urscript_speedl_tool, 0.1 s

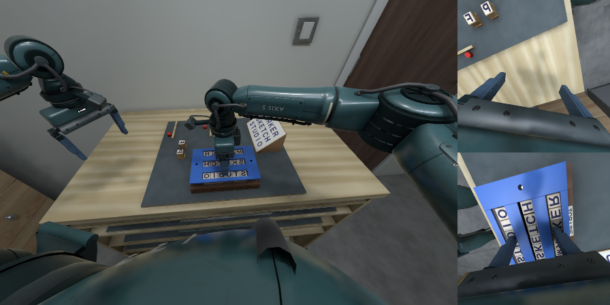R -15 362 316, -1 100 1, -8 -1 100, 75. L -353 287 323, 1 100 1, -50 1 -87, 110. Base. Head 12 46. Camera 434, 0 72 70, 100 0 0

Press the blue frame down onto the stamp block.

speedl(in_tool([-0.030, -0.002, -0.030, 0.00, 0.00, 0.39]), a=5) # right
rq_move(64) # right
speedl(in_tool([0.033, -0.013, 0.000, 0.00, -0.01, -0.35]), a=5) # left
rq_move(30) # left
set_base([0.000, 0.000, 0.00])
set_head([0.00, 0.00])
